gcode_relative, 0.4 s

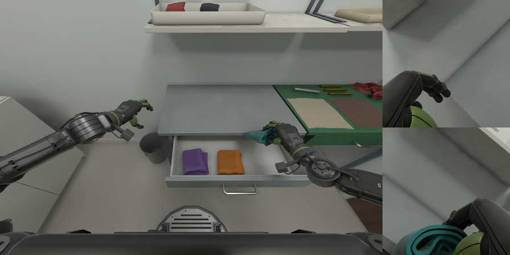R 437 -330 841, 66 10 -75, 74 10 66, 8, tips 16 37 122, 23 60 125, 6 60 124, -10 43 56, -22 42 51. L 485 198 888, 44 -17 -88, -82 33 -47, 70, tips 15 -5 124, 24 -89 125, 6 -90 125, -10 -41 66, -21 -39 60. Base. Head 0 50. Camera 97 0 1280, 64 0 -76, 0 -100 0

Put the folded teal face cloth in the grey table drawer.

T1 G91 G1 X-1.3 Y-25.3 Z-23.7 A-0.2 B0.8 C-1.2 S0.0
T2 G91 G1 X-0.2 Y-0.3 Z0.2 A0.0 B0.0 C0.0 S70.4
